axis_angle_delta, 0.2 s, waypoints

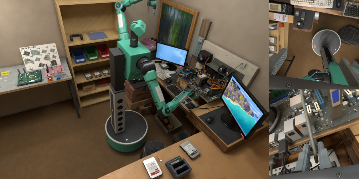R 644 -399 919, 81 4 -58, -8 -98 -18, 17. L 392 314 1586, 0 0 -100, 0 -100 0, 110. Base. Camera -584 -1286 2068, 36 68 -64, 90 -43 5

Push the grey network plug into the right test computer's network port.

right rotation: 0.84 -0.54 0.00 0.5; gripper: 0.0
left position: 0.0 0.0 0.0
base: 0.0 0.0 0.0
